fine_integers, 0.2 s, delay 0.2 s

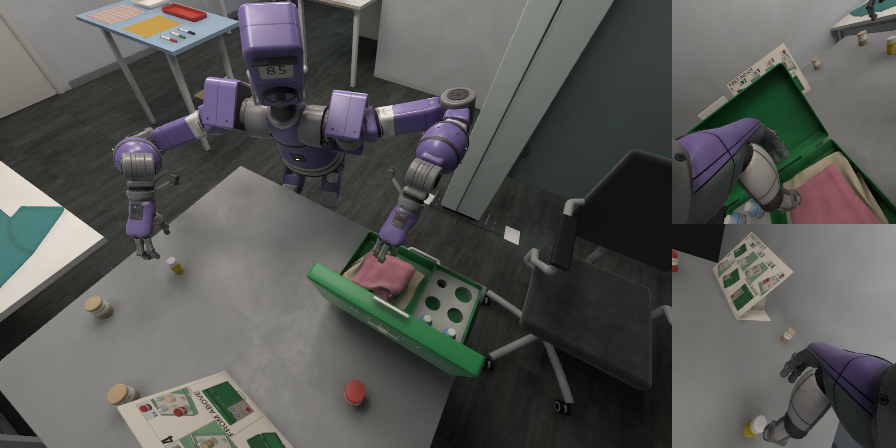R 494 -269 918, 0 0 -100, 99 13 0, 68, tips 15 5 125, 23 88 125, 6 88 125, -10 40 66. L 383 362 948, 0 0 -100, -94 34 0, 45, tips 15 -17 124, 24 -76 125, 7 -77 125, -10 -40 66. Base. Camera 862 324 1648, -60 -13 -79, -22 97 1
49412,-26864,91827,-20698,-23624,52,6790,1516,537,12456,2346,8824,12513,601,8829,12536,-1023,4048,6589,38335,36221,94833,17993,-25725,14,4513,1505,-1651,12419,2417,-7613,12509,668,-7714,12515,-988,-4000,6597,0,0,0

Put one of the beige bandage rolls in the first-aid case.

56059,-32730,89051,-20664,-23688,-4,6806,1521,546,12453,2342,8811,12510,598,8846,12538,-1023,4048,6598,38344,36221,94825,17991,-25723,8,4528,1511,-1660,12420,2414,-7618,12507,665,-7765,12510,-987,-3979,6589,-15,7,0
